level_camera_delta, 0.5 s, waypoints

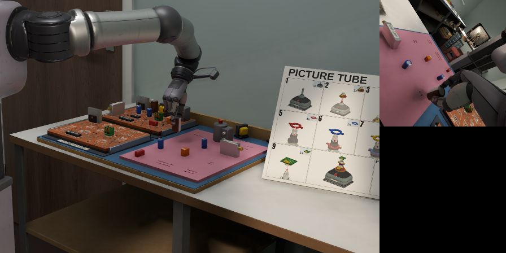R -24 467 1639, 0 100 0, -45 0 -90, 9, tips 13 25 104, 13 56 105, 6 36 54, -8 34 49. Base. Camera 550, 1 28 96, 100 -3 0

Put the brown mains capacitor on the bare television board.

R450487522500419500491t502517494i503482494m500501499r500501498 B500500500
